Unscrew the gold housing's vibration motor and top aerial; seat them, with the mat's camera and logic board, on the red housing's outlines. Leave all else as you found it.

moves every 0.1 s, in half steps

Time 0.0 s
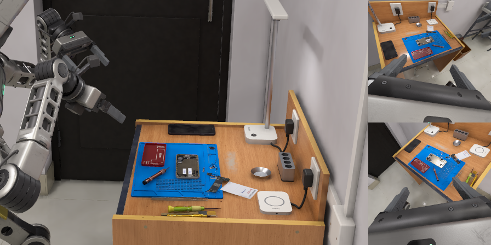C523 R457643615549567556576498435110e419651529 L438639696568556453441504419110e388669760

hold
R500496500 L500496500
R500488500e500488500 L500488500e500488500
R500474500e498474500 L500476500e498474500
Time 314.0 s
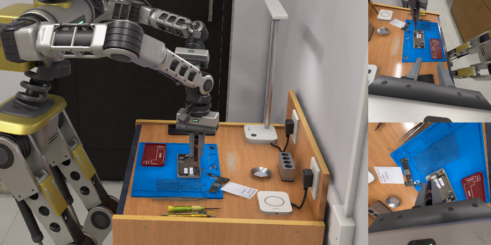C523 R516684641500600500403500526011e469591601 L507658719481560423403500524040e459617803

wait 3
R500502500
R500504500
hold
R502504499
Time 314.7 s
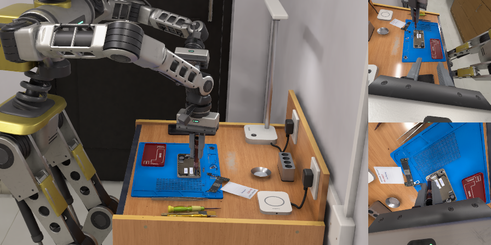C523 R516684641500600500403500526011e469591601 L507658719481560423403500524040e459617803

hold
R500504500
hold
hold
R500504500500456500500
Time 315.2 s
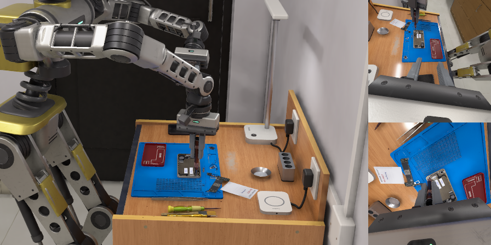C523 R516685641500600500403500522011e469592601 L507658719481560423403500524040e459617803

R500504500500408500500
R500504500500388500500e498510494
R500504500500388500500
R500504500500388500500
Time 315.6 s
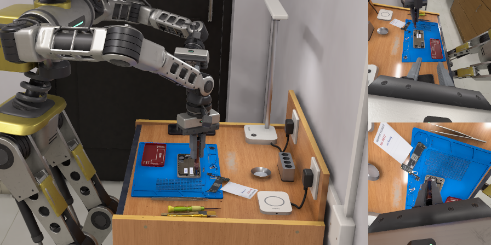C523 R516685641500600500411500455011e469594600 L507658719481560423403500524040e459617803

R498504501500386500500
R498504501500386500500
R498504501500386500500
R500504500501386502500
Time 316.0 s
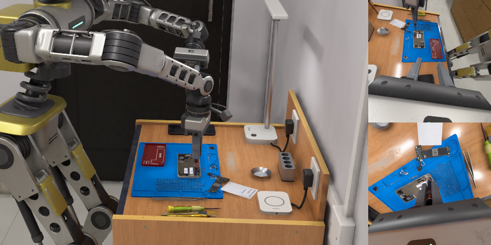C523 R516685641500600500484500401011e469596598 L507658719481560423403500524040e459617803

R500504500501388502500
R498504501500388500500e499504498
R498504501500386500500
R498504501500386500500
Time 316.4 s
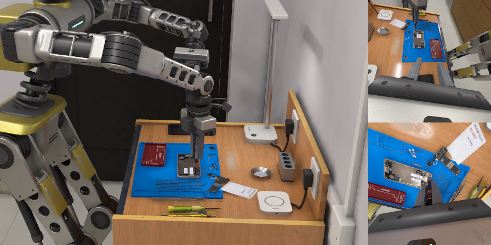C523 R516685641500600499561499421011e468598598 L507658719481560422403500524040e459617803

R500504500501386502500
R500504500501386502500
R499504498500388500500
R499504498502388499500
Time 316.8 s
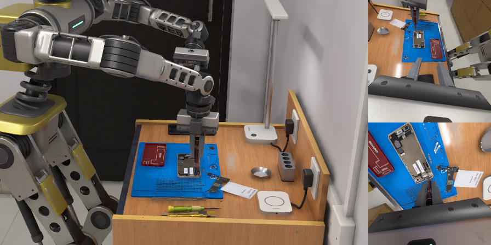C523 R516685641500600500600500492011e468600596 L507658719481560422403500524040e459617803

R500504500501386502500
R499504498500386500500e502504499
R500504500500386500500
R500504500500388500500
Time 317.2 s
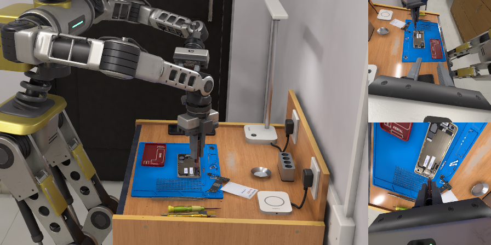C523 R516685641500600500573500568011e468601596 L507658719481560423403500524040e459617803

R500504500500388500500
R500504500500386500500
R500504500500394500500
R500504500500432500500
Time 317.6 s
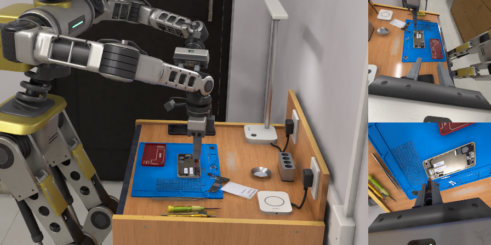C523 R516685641500600500512500599011e467602595 L507658719481560423403500524040e459617803

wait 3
R500502500
R500498500
R500496500
R500494500500506500500
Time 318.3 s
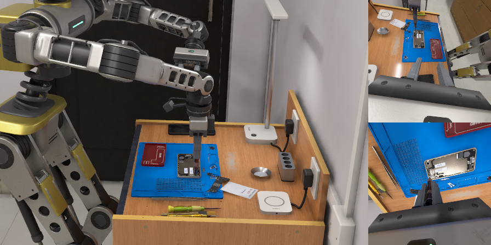C523 R516684641500600500501500600011e467602595 L507658719481560423403500524040e459617803

R500496500500546500500e500488500
R500498500500588500500
R500500500500608500500
R500500500500610500500
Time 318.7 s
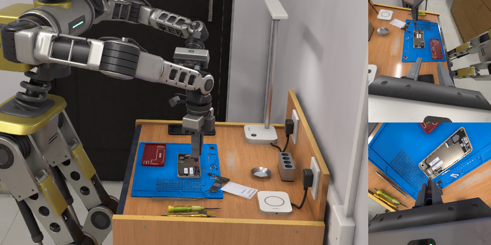C523 R516684641500600500551500586011e468601596 L507658719481560423403500524040e459617803

R500500500500612500500
R500500500500612500500
R500500500500612500500e501490504
R500500500500612500500
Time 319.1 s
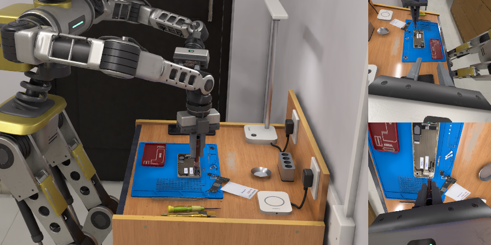C523 R516684641500600500598500521011e468600596 L507658719481560423403500524040e459617803

R500500500500612500500
R500500500499612498500
R500498500499612498500
R500500500500612500500e502488506
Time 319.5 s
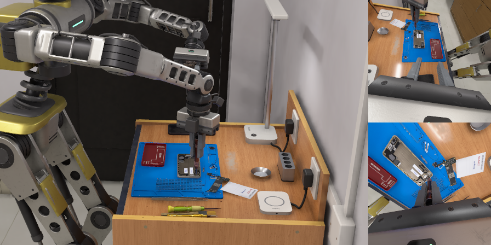C523 R516684641500600500581500442011e468599596 L507658719481560423403500524040e459617803

R500500500500612500500
R500500500500612500500
R500498500500612500500
R500500500500612500500
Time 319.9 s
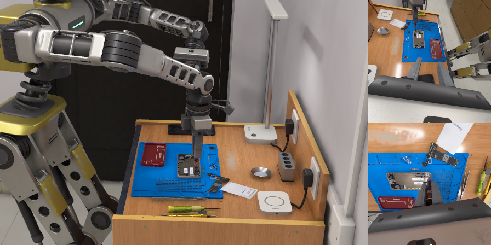C523 R516684641500600500512500401011e468596598 L507658719481560423403500524040e459617803

R500500500500612500500
R500500500500612500500e502486508
R500500500500612500500
R500500500500612500500
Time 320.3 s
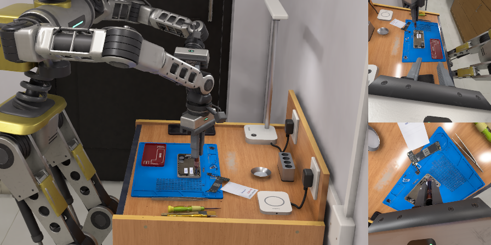C523 R516684641500600500435500424011e469594599 L507658719481560422403500524040e459617803

R500500500500612500500
R500500500500612500500
R500500500500612500500
R500500500500604500500e501482510
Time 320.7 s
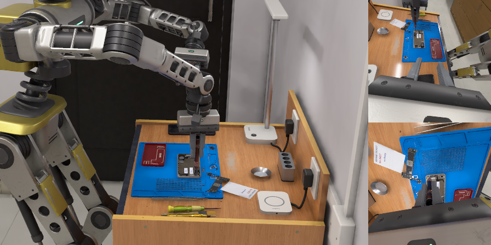C523 R516684641500600500400500496011e469592600 L507658719481560423403500524040e459617803

R500500500500566500500
R498500501500526500500
hold
hold
